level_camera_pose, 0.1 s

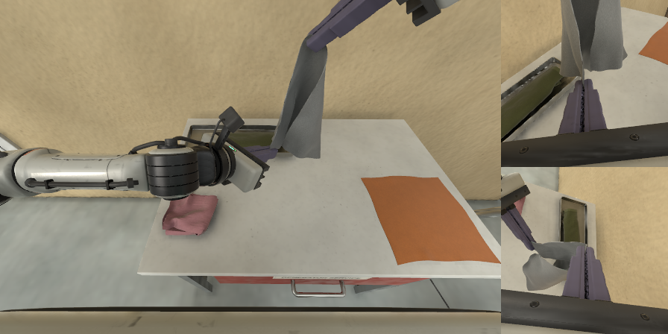R 108 116 353, -51 73 45, 14 -45 88, 2. L 48 342 313, 58 53 62, 73 0 -68, 2. Base. Head 0 52. Camera 1328, 0 79 62, 100 0 0
R527529338449573545514455588002 L512586328558553562573500432002 B500500500 E500500

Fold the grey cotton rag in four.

R527529338449573545514456588000 L512585328558554562573501431001 E500501
